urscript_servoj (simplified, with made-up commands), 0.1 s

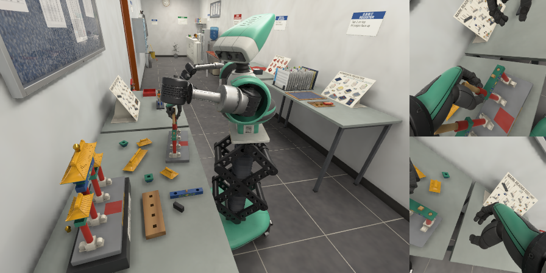R joints 62 94 -53 135 70 -61 42, 421 -296 224, 0 0 -100, 100 9 0, 34, tips 15 22 125, 24 72 125, 7 71 125, -10 40 66, -21 39 59. L joints 108 18 -104 119 56 -71 89, 394 -90 181, 2 0 -100, -93 38 -2, 14, tips 15 -33 124, 24 -61 125, 7 -62 125, -10 -43 56, -22 -42 51. Torso joints 262. Base. Camera 191 985 672, 2 -87 -50, -100 -4 3
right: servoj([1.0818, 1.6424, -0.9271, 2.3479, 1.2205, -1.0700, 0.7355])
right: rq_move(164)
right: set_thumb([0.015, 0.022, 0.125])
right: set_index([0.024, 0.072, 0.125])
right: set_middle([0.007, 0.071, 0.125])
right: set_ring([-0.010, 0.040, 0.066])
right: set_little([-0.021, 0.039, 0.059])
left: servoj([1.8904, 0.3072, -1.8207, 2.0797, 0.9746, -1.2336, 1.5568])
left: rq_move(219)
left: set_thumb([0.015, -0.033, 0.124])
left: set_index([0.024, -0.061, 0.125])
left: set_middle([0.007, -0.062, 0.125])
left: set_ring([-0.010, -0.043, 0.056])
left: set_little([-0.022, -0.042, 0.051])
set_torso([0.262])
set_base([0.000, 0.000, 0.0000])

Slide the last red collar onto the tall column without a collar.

right: rq_move(165)
right: set_thumb([0.015, 0.022, 0.124])
left: rq_move(255)
left: set_thumb([0.016, -0.039, 0.122])
left: set_index([0.023, -0.057, 0.124])
left: set_middle([0.007, -0.058, 0.124])
left: set_ring([-0.010, -0.044, 0.055])
left: set_little([-0.021, -0.041, 0.052])
set_base([0.000, 0.000, 0.0001])
